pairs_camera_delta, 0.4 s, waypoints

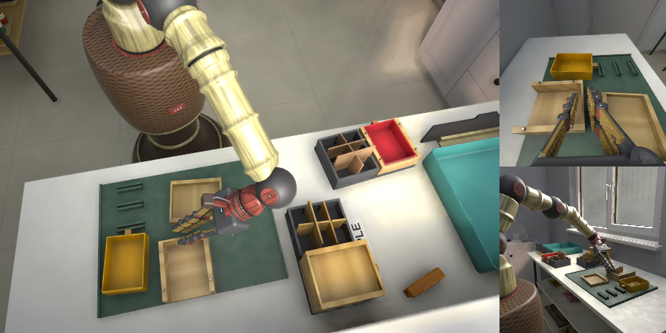R -155 162 794, -75 43 51, -19 -87 46, 20. Camera 853, -1 -47 -88

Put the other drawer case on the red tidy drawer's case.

position x=-6 y=+15 z=+25
